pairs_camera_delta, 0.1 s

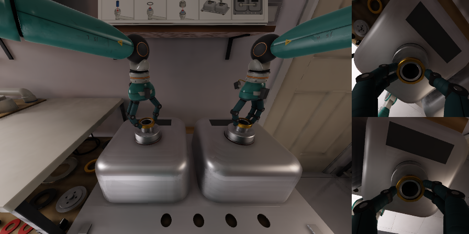R 258 13 446, 2 87 49, 94 -18 28, 51, tips 0 -35 145, 12 32 146, -12 34 146. L -112 14 445, -1 87 50, 76 -32 56, 52, tips 0 37 145, 12 -32 146, -12 -32 146. Base. Head 0 30. Camera 268, 0 -87 -50

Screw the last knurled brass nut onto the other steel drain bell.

R: position x=+1 y=+11 z=+6 rotation rx=+0.0 ry=+0.0 rz=+0.0 grip=-15 thumb thumb_x=+0 thumb_y=+17 thumb_z=-4 index index_x=+0 index_y=-14 index_z=-3 middle middle_x=+0 middle_y=-14 middle_z=-3 | L: position x=+1 y=+11 z=+5 rotation rx=+0.0 ry=+0.1 rz=-0.1 grip=-15 thumb thumb_x=+0 thumb_y=-16 thumb_z=-3 index index_x=+0 index_y=+13 index_z=-3 middle middle_x=+0 middle_y=+14 middle_z=-3 | base forward=+0 left=+0 turn_left=+0.0
